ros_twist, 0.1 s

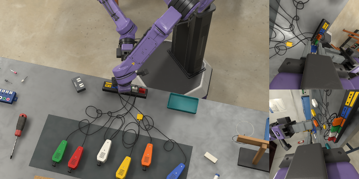R 453 293 122, 48 83 -28, -7 -28 -96, 20. L 502 334 120, -6 -27 -96, -38 -89 27, 24. Camera 908 1184 1755, -24 -43 -87, -86 51 -2

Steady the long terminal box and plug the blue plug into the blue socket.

right_twist: {linear: {x: 0.043, y: 0.071, z: -0.024}, angular: {x: 0.00, y: 0.00, z: 0.00}}
right_gripper: {position: 0.020}
left_twist: {linear: {x: 0.003, y: -0.004, z: -0.003}, angular: {x: -0.03, y: 0.00, z: -0.02}}
left_gripper: {position: 0.000}
